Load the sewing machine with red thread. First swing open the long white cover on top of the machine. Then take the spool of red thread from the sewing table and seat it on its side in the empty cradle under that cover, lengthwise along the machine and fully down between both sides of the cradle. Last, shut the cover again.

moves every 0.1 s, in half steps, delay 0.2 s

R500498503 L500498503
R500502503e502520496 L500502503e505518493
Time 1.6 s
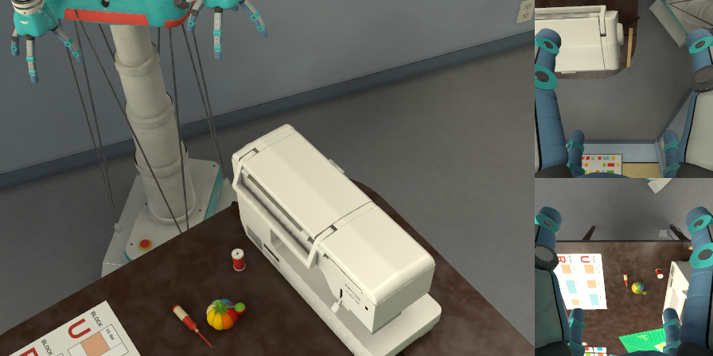C549 R370762568500600501598500481126t500427623i572500623m500572623r428500623e306719600 L467742558500600500402500518126t500573623i573500623m500427623r427500623e510702614

R501516501e502554490 L500516503e509552483
R500534500e505580487 L501534501e511578476
R500546500e506588489 L501546499e510584478
R501548501e508586490 L500548500e508584479
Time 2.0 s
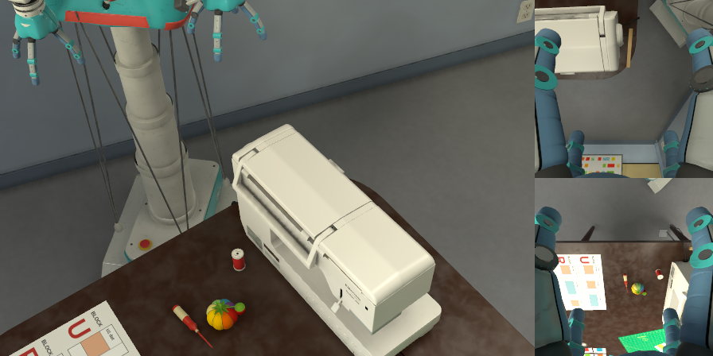C549 R370765568501600501598499482126t500427623i572500623m500572623r428500623e306724599 L467745558500600500402500518126t500573623i573500623m500427623r427500623e511707612

R500542503e509578492 L498542504e505580479
R500532503e509568495 L501532504e502574479
R500518503e510550496 L500516503e498560480
Re506526497 Le498532486
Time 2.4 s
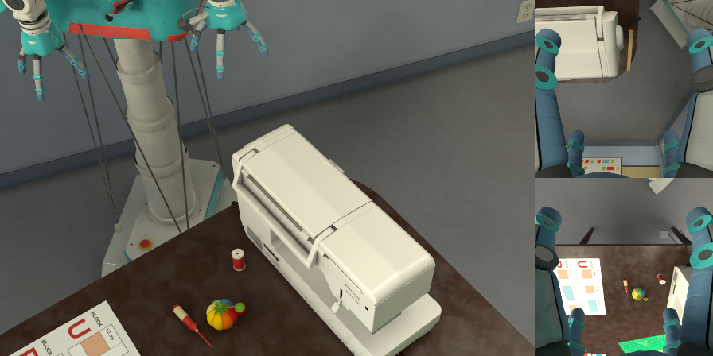C549 R370775568501600501598499482126t500427623i572500623m500572623r428500623e307743597 L467756558501600500402500518126t500573623i573500623m500427623r427500623e513726607

R500496503
hold
hold
L501500501499500501500t500499500i499500500m500501500r501500500
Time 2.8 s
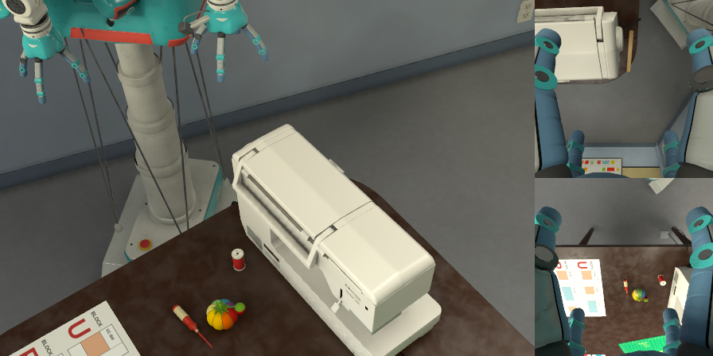C549 R370776568501600501598499482126t500427623i572500623m500572623r428500623e309750596 L467757558500600500402500518126t500573623i573500623m500427623r427500623e513734604

L507502502493496507500t500491500i491500500m500509500r509500500
L513504502487492515500t500488500i488500500m500512500r512500500
L521510505478486523500t500489500i489500500m500511500r511500500
L528516507469482531500t500491500i489500500m500511500r511500500
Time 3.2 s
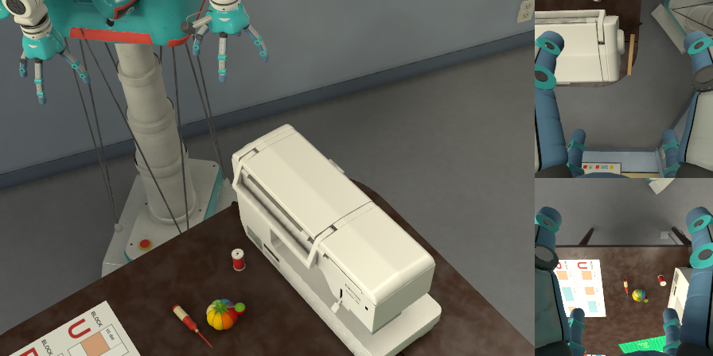C549 R370777568501600501598500482126t500427623i572500623m500572623r428500623e309750596 L467758558497600496401498516122t500568624i568500624m500432624r432500624e514734606

L535524506464478535500t500494500i489500500m500511500r511500500
L544532504460474536500t500495500i489500500m500511500r511500500
L554542500460472536500t500495500i489500500m500511500r511500500
L565552498459470535500t500494500i489500500m500511500r511500500e499480639
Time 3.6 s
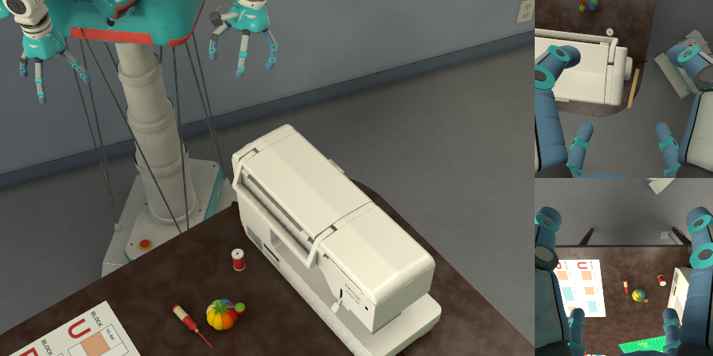C549 R370777568501600501598500482126t500427623i572500623m500572623r428500623e309750596 L474763558477593471403477504097t500556624i554500624m500446624r446500624e524734626

L580564493460468528500t500493500i490500500m500510500r510500500
L590572489464468522500t500492500i495500500m500505500r505500500
L593576489468468515500t500491500i496500500m500504500r504500500
L592578492471470507500t500491500
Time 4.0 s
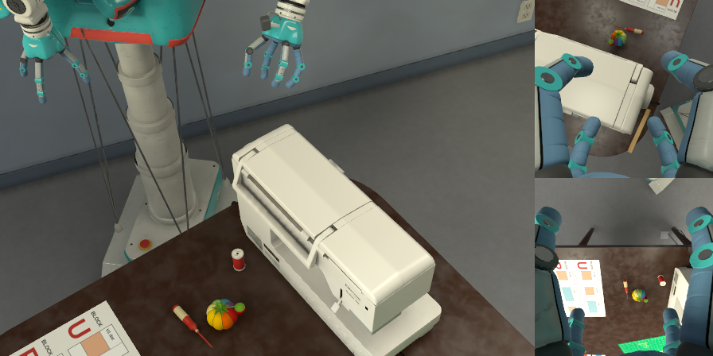C549 R370777568501600501598500482126t500427623i572500623m500572623r428500623e309750596 L489776556468573440411455493079t500550624i543500623m500457624r457500624e525729656

L589584497472470499500t500494499i485500497m500515497r515500497
L585586501471472494500t500498500i499500500m500501500r501500500
L569586502469478490500t500499500i501500500m500499500r499500500e509506457
L554582500467484487500e513510434
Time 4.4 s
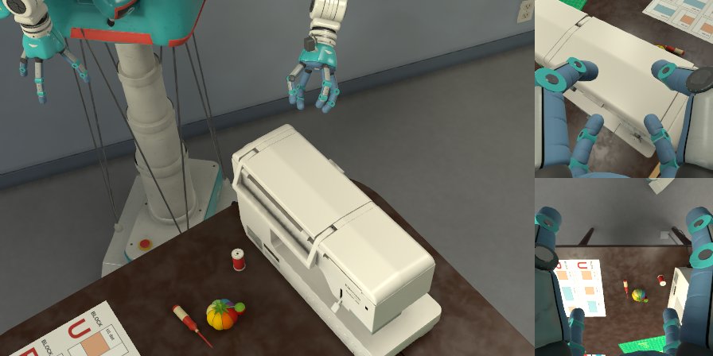C549 R370777568501600501598499482126t500427623i572500623m500572623r428500623e309750596 L511796554483554417416449484060t500540623i534500622m500466622r466500622e525731661

L536568497471490489500
L517542492476496492500
L507520496
hold
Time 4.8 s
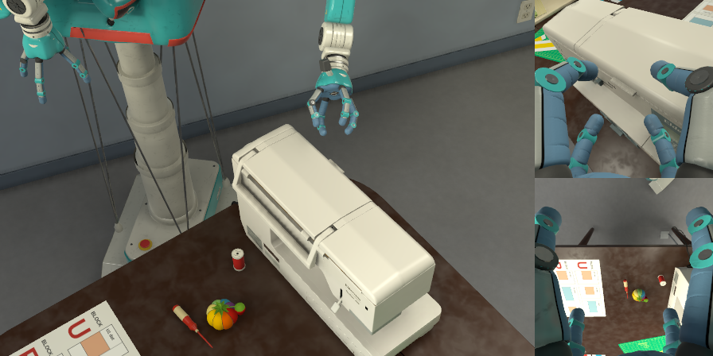C549 R370777568501600501598500482126t500427623i572500623m500572623r428500623e309750596 L519810553493537407413452487065t500540623i539500623m500461623r461500623e527733650

L500496503500500500500
L499496501
hold
hold
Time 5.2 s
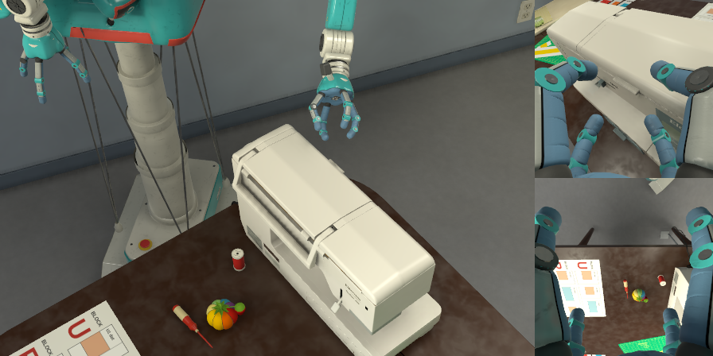C549 R370777568501600501598500482126t500427623i572500623m500572623r428500623e309750596 L520811553493534406412453489066t500540623i539500623m500461623r461500623e528735647

L499496501
L499494501
hold
hold
